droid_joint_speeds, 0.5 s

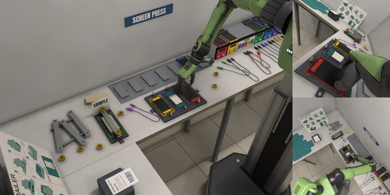R joints -58 67 96 -5 67, 213 -460 53, -8 2 -100, 100 1 -8, 42, tips 15 19 125, 24 75 126, 6 75 125, -10 40 66. Torso joints 850. Base. Camera 1011 445 1128, -36 -61 -70, -86 52 -1

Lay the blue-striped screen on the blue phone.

[-0.03, 0.11, -0.44, 0.57, 0.09, 0.24, -0.001, -0.032, 0.000, 0.000, 0.030, 0.000, 0.000, 0.032, 0.000, 0.000, 0.000, 0.000, 0.000, 0.000, 0.000, 0.000]
